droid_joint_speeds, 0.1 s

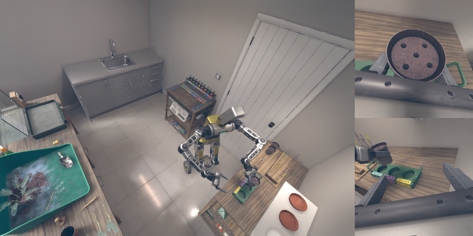R joints 100 66 -112 97 -5 20 -88, 568 -209 187, 61 75 -26, 77 -63 0, 110. L joints 90 26 -101 96 27 -76 -86, 617 105 124, 85 14 -51, 17 -99 0, 74. Torso joints 386. Base. Camera 805 -892 1475, -62 30 -73, 33 94 11

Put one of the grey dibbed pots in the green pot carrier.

[-0.01, 0.00, 0.00, -0.01, 0.00, 0.00, 0.00, 0.00, -0.09, -0.68, 0.06, -0.89, 0.09, 0.35, -0.26, 0.37, 0.000, 0.000, 0.000, 0.00]
